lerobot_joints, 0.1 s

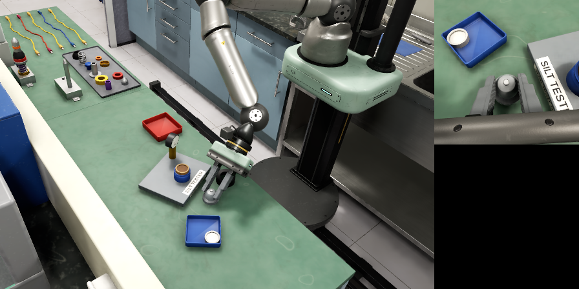R joints 30 80 51 117 -163 54 -67, 596 151 30, 73 20 -65, 26 -97 0, 28. Torso joints 506. Camera 1043 664 768, -50 -57 -65, -79 61 7
{"j1.pos": 30.4, "j2.pos": 80.1, "j3.pos": 51.1, "j4.pos": 117.5, "j5.pos": -163.2, "j6.pos": 53.6, "j7.pos": -66.8, "grip.pos": 25, "t1.pos": 505.8}

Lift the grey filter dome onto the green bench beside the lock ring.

{"j1.pos": 31.8, "j2.pos": 82.2, "j3.pos": 52.5, "j4.pos": 117.3, "j5.pos": -163.5, "j6.pos": 54.3, "j7.pos": -69.4, "grip.pos": 23, "t1.pos": 506.5}
